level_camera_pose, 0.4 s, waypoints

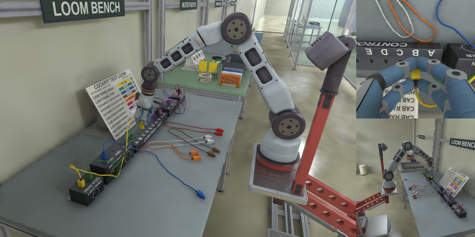R -146 533 1050, -18 98 9, -29 3 -96, 0, tips 18 -4 147, 18 7 147, -18 9 147, -18 -9 147. Base. Camera 679, 2 44 90, 100 -4 0
R464633512482598509471503404000t500500500i500500500m500500500r500500500 B500500500

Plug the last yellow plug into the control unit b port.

R454639517471595510467500405000t500513493i500481490m500482491r500519491
